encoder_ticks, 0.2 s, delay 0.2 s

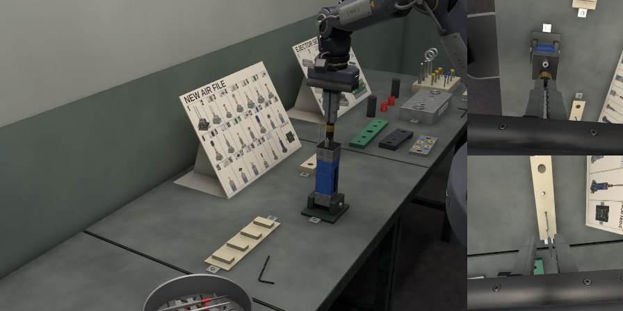R joints -7 37 -17 86 -8 54 -81, 532 -260 177, 4 6 -100, 98 -20 3, 24. L joints -15 34 15 91 -28 69 -59, 458 58 257, 0 0 -100, 98 -19 0, 4. Torso joints 542. Base. Camera 179 1306 721, 36 -84 -41, -92 -39 -2
1973,2472,1858,3025,1958,2663,1128,24,1872,2433,2216,3085,1731,2831,1375,4,542,0,0,2048

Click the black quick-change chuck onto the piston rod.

1975,2495,1861,2989,1959,2698,1131,24,1895,2388,2220,3080,1746,2870,1336,7,542,0,0,2048
